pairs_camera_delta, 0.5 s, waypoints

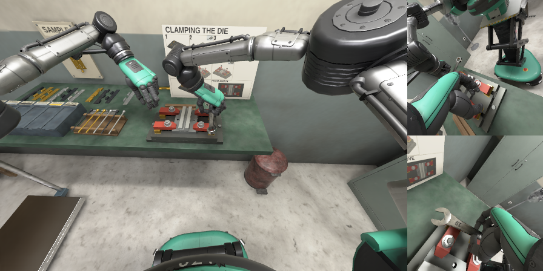R 31 -80 515, -1 65 76, 100 3 -1, 6, tips 18 31 108, 19 59 107, 6 45 64, -10 42 57, -22 42 52. L -199 -113 478, -1 64 77, -83 -43 35, 27, tips 15 -26 124, 23 -67 126, 6 -68 125, -10 -40 66, -21 -39 59. Base. Camera 427, 1 -65 -76

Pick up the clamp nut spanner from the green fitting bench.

R: position x=+0 y=+1 z=+2 rotation rx=+0.0 ry=-0.1 rz=+0.1 grip=-6 thumb thumb_x=+1 thumb_y=+9 thumb_z=-6 index index_x=+1 index_y=-8 index_z=-4 middle middle_x=+0 middle_y=+0 middle_z=-1 ring ring_x=+0 ring_y=+0 ring_z=+0 little little_x=+0 little_y=+0 little_z=-1 | L: position x=+1 y=+0 z=+0 rotation rx=-0.2 ry=+0.1 rz=-0.1 grip=-1 thumb thumb_x=+0 thumb_y=+0 thumb_z=+0 index index_x=+0 index_y=+0 index_z=+0 middle middle_x=+0 middle_y=+0 middle_z=+0 ring ring_x=+0 ring_y=-1 ring_z=+0 little little_x=+0 little_y=-1 little_z=-1 | base forward=+0 left=+0 turn_left=+0.0
